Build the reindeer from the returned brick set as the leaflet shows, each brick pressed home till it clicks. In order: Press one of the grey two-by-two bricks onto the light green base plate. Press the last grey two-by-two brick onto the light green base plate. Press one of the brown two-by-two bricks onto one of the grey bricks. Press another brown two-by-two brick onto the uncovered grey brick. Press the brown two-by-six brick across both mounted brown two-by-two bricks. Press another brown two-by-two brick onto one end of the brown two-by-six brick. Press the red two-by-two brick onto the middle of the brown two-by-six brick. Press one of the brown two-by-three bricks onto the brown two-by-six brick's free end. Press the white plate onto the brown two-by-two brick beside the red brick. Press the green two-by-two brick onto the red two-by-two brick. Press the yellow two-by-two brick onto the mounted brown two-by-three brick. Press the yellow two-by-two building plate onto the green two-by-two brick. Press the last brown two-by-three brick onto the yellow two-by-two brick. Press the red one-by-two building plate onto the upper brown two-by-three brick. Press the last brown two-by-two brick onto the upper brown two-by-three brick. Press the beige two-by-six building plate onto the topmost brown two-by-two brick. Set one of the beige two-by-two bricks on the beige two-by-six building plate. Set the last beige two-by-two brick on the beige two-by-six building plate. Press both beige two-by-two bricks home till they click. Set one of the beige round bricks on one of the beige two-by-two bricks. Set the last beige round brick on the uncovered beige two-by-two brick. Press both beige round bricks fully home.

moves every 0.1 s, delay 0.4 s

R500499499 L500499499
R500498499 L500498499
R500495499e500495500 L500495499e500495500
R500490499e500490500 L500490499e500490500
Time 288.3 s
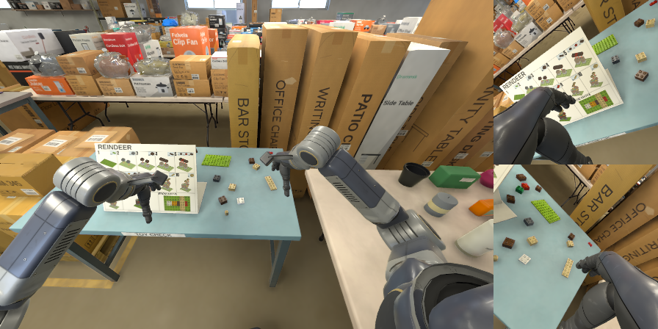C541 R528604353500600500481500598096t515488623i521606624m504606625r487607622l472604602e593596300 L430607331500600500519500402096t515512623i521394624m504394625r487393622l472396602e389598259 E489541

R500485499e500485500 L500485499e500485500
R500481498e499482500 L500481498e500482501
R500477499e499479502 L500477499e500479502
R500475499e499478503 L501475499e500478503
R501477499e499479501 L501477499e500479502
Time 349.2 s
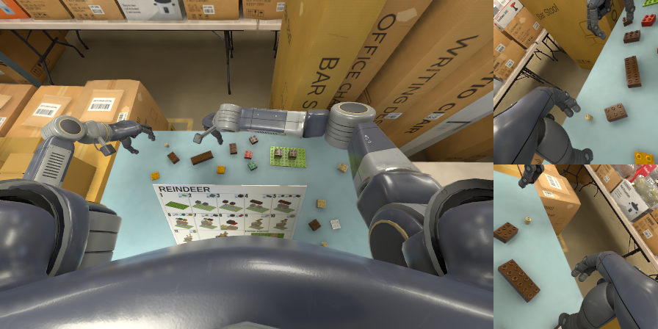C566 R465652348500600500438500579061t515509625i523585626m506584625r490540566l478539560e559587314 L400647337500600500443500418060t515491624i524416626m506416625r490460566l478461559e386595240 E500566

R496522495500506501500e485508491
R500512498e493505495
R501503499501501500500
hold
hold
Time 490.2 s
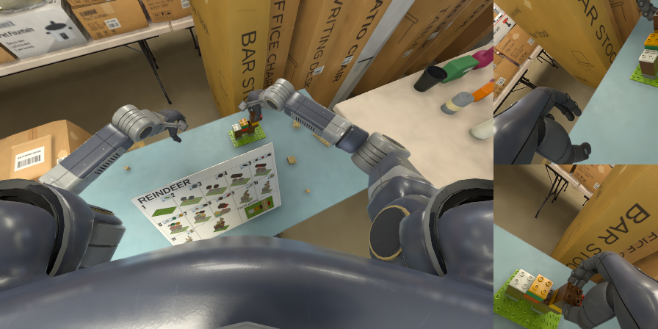C566 R508645373495600502465496593030t515522624i524567626m506567625r489543556l478542551e583598299 L438639345501600500493500400044t515483624i523424626m506424625r490459566l478461560e384591258 E500566

R501498499t500497500r500501504l501499504
R501499499
Rr500501503
Rr500500502l500500501
Rt500498500i499503500m499495499r500499501l500500501
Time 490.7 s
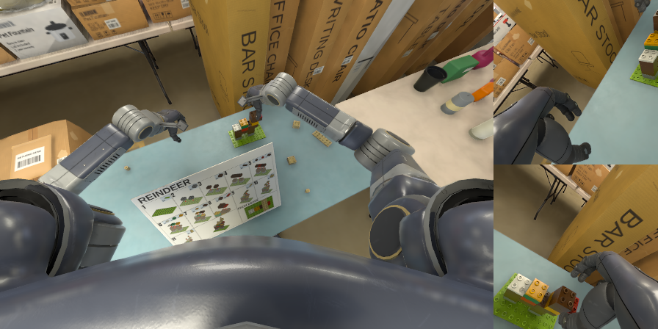C566 R508639373495600503465495593058t515510624i524583626m506583625r490541560l478541554e584595301 L438639345501600500493500400044t515483624i523424626m506424625r490459566l478461560e384591258 E500566

Rt500492501i497510501m498481490
Rt500485500i494516499m499463470r500499501
Rt500483499i494516498m501466456
Rt500487498i495511497m502481461r500500501
Rm501497482r500500501
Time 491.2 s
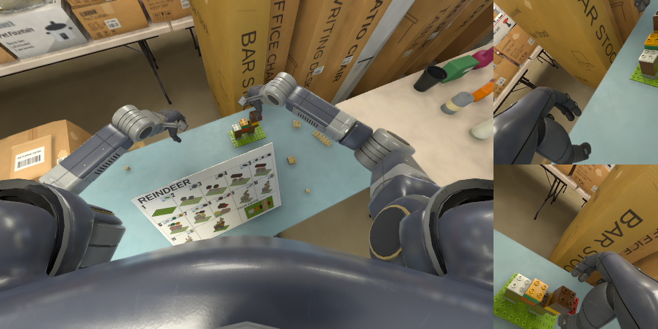C566 R508639373495600503465495593062t515507624i523586626m506581625r490541565l478539559e584595301 L438639345501600500493500400044t515483624i523424626m506424625r490459566l478461560e384591258 E500566

Rm500499494l500500501
Rm500499497
Rm500499497
R503495499500502500500t500513501i499492500
R507486498499505500500t500516501i499488501
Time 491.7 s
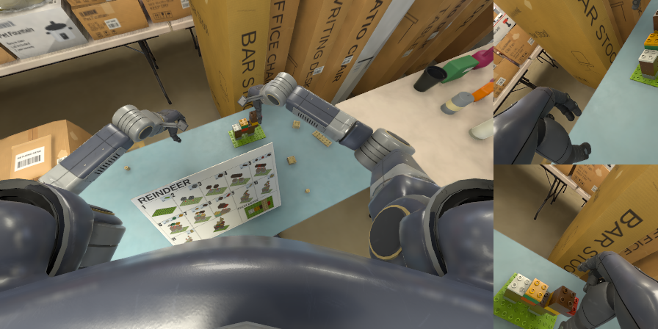C566 R508639373495600503465495593071t515488623i516603625m506545577r490540566l479539559e584595301 L438639345501600500493500400044t515483624i523424626m506424625r490459566l478461560e384591258 E500566

R518484497499509500500t500515499i500489500
R533489496499513500500t500510493i500490491e515500490
R544497494499515500500t500512485i500490485e520503483
R550505493500517499500t501510485i501490484e520508478
R552510493500518499500t501505493i501496494e517511475
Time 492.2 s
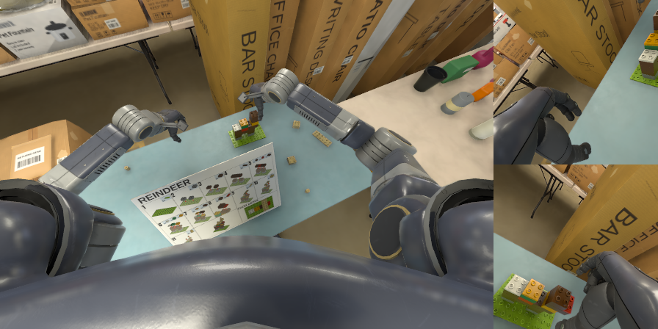C566 R510635372496600503470496595052t515501624i515592626m506544574r490540566l478539560e585595301 L438639345501600500493500400044t515483624i523424626m506424625r490459566l478461560e385591258 E500566

R552512494499517499500t500506498i501495499m500500499r500500499l501500499e514511475
R551513494499517499500t500502498i500498498m500500499r499500500l501500500e512510476
R550515493499518499500t499504499i500496498r500500499l500500499e510510477
R550516493499518499500t500509498i501490496m500500497r500500497l500500497e507509478
R550517494499518500500t500499498i500501499m500500501r501500500l500499500e505509479
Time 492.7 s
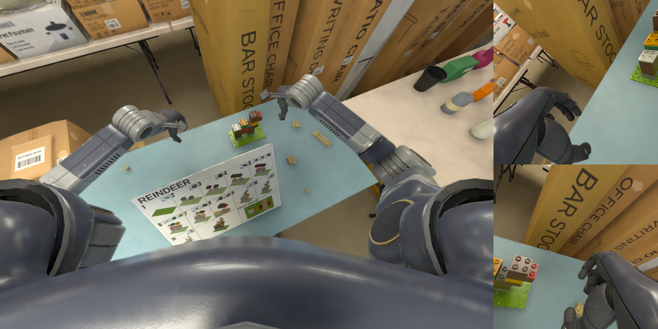C566 R535637370497600503501497600031t516515610i516579611m506544574r490540566l478539560e594598290 L438640345501600500493500400044t515483624i523424626m506424625r490459566l478461560e384592258 E500566

R549518494499518500500i500503499r500500501l500500501e503508481
R549520494499518499500e502507483
R547523494499518499500t500498500e500507486
R543528494499518499500e497508489
R536533495499517499500e493508494
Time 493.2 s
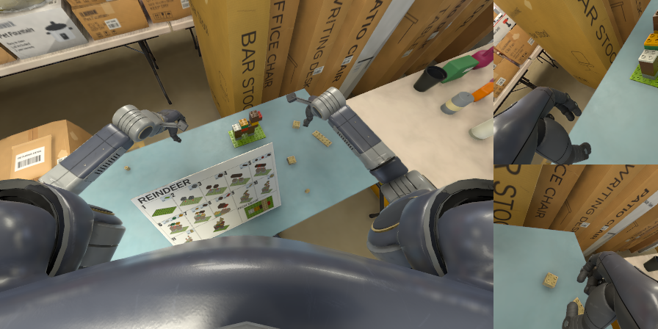C566 R561645367498600502531498595020t516523608i517570607m506544572r490540564l479539558e600604277 L438639345501600500493500400044t515483624i523424626m506424625r490459566l478461560e384591258 E500566

R526538497499516500500e490508499
R515537498500514500500e488508504
R507530498500511499500
R502519498500507499500
R500507499
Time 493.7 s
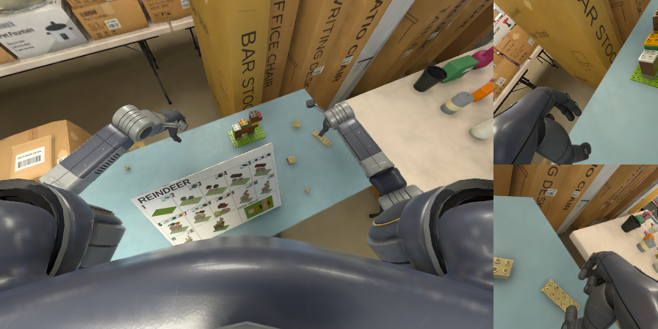C566 R587662364499600500564500577028t516517607i516576607m506544574r490540566l478539560e599608269 L437639345501600500493500400044t515483624i523424626m506424625r490459566l478461560e384591258 E500566

hold
R500499499
hold
R501504500t501505500i500495500
R502512500
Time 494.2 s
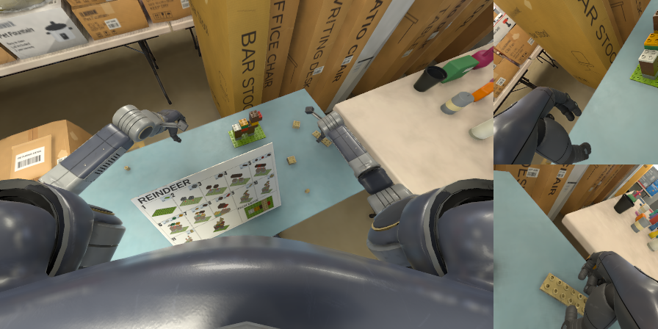C566 R590674364500600500574500567028t516517607i516576607m506544574r490540566l478539560e594611271 L438639345501600500493500400044t515483624i523424626m506424625r490459566l478461560e384591258 E500566

R502517500t501505500i501495500
R501517499i500495500
R500512499i500495500
Rt500499500i501495500
Rt499496500i500495501
Rt500501500i500499500
